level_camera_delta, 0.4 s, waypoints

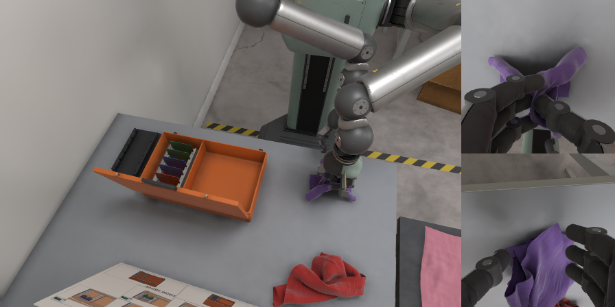R 256 824 544, -7 94 -34, 97 -2 -26, 55, tips 0 -37 145, 23 36 147, 0 36 147, -23 36 147. L 222 791 427, 3 99 11, -97 0 22, 0, tips 0 5 142, 23 -3 144, 0 -12 147, -23 -4 144. Base. Camera 896, -7 83 55, 100 9 0

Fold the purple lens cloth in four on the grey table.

R499502500496499501501t500500500i500500500m500500500r500500500 L499496500t500494497i500499500m500508497r500501500 B500500500
